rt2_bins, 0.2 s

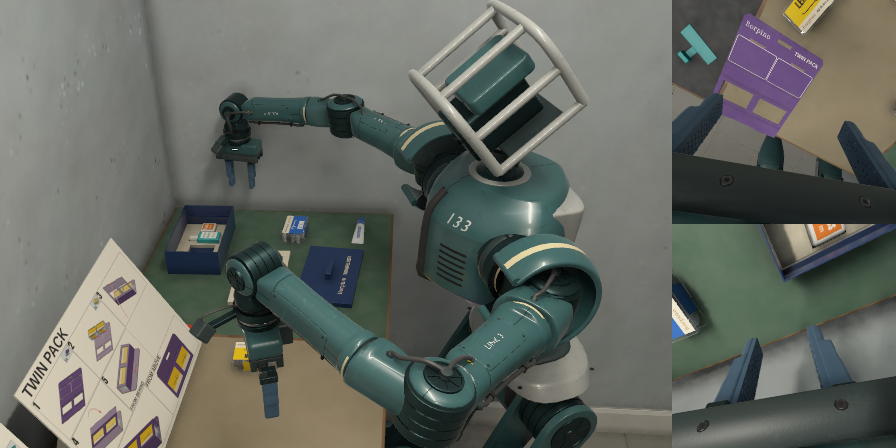R 396 -704 113, 0 0 -100, 88 -48 0, 44. L 467 178 258, 0 0 -100, 0 -100 0, 110. Base. Camera 544 1007 1061, -19 -82 -54, -97 24 -2

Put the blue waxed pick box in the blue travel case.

0 128 128 128 128 128 128 153 128 128 128 128 128 128 0 130 130 125
